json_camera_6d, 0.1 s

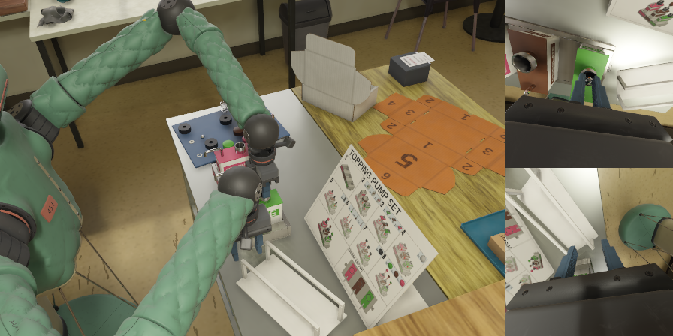R -12 192 1095, 6 73 68, -95 26 -20, 46. L 34 63 1307, 6 73 68, 33 63 -71, 14. Camera 1082, -6 -73 -68
{"right": {"position": [-0.012, 0.192, 1.095], "rotation": [0.320, 0.628, -0.709, -0.945, 0.260, -0.197], "gripper": 0.046}, "left": {"position": [0.034, 0.063, 1.307], "rotation": [0.944, -0.261, 0.203, 0.326, 0.628, -0.706], "gripper": 0.014}}

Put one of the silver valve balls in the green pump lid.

{"right": {"position": [-0.013, 0.192, 1.095], "rotation": [0.321, 0.628, -0.709, -0.945, 0.260, -0.197], "gripper": 0.046}, "left": {"position": [0.033, 0.062, 1.309], "rotation": [0.944, -0.261, 0.204, 0.326, 0.628, -0.706], "gripper": 0.013}}
